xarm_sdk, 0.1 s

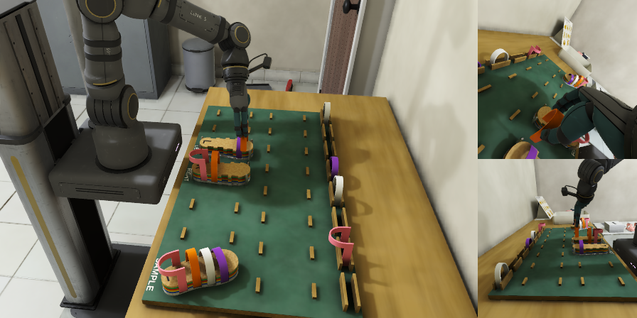R 385 7 136, 14 0 -99, 0 -100 0, 38, tips 12 13 105, 17 63 106, 3 64 106. Base. Camera 448 -790 650, -8 79 -61, 99 10 1
arm.set_servo_cartesian([385.2, 6.8, 135.6, 180.0, -8.1, -0.1])
arm.set_gripper_position(396)
arm.move_thumb(12.5, 13.4, 104.8)
arm.move_index(17.3, 63.4, 105.7)
arm.move_middle(3.4, 63.6, 105.7)
base.move(0.0, 0.0, 0.0)

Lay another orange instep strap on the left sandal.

arm.set_servo_cartesian([333.3, 47.3, 127.5, 179.9, -8.0, -0.2])
arm.set_gripper_position(364)
arm.move_thumb(12.5, 15.4, 104.7)
arm.move_index(17.4, 63.3, 105.6)
arm.move_middle(3.4, 62.3, 105.4)
